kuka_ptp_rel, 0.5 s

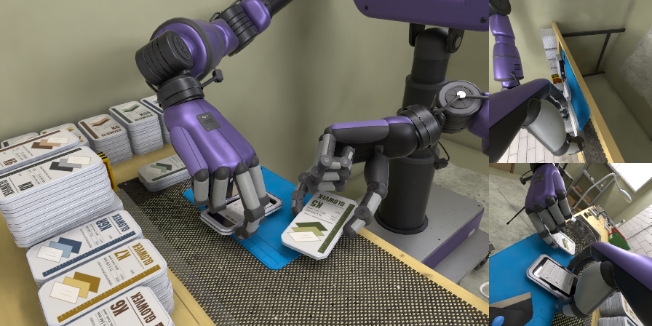R joints 70 4 -58 56 81 -73 -58, 867 76 802, 9 2 -100, -10 100 1, 89, tips 27 24 218, 41 139 219, 11 139 219, -18 75 98, -39 73 89. L joints 33 47 -58 129 -2 -52 -12, 725 213 806, 82 24 -52, -29 96 -2, 59, tips 25 -24 217, 26 -139 219, 11 -79 109, -18 -76 98, -39 -74 89. Torso joints 410. Camera 1185 604 1288, -49 -70 -51, -80 60 -6

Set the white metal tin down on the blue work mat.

R: PTP_REL {A1 -0.55, A2 -0.09, A3 -0.03, A4 -0.35, A5 -0.24, A6 0.40, A7 -0.53}
R: GRIP(74.4)
L: PTP_REL {A1 -1.91, A2 0.07, A3 0.05, A4 -1.80, A5 -2.13, A6 2.52, A7 0.77}
L: GRIP(44.0)
